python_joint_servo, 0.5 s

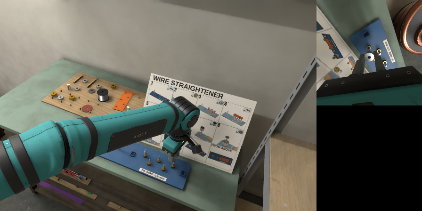R joints 50 0 108 0 72 -103, 441 -447 83, 0 0 -100, -80 60 0, 26. Camera -41 -347 763, 74 -4 -67, 1 -100 7
arm.servo_j([0.868, 0.006, 1.878, 0.006, 1.257, -1.796])
arm.gripper.move(0.026)

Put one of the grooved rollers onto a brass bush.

arm.servo_j([0.875, 0.012, 1.888, 0.002, 1.240, -1.802])
arm.gripper.move(0.018)
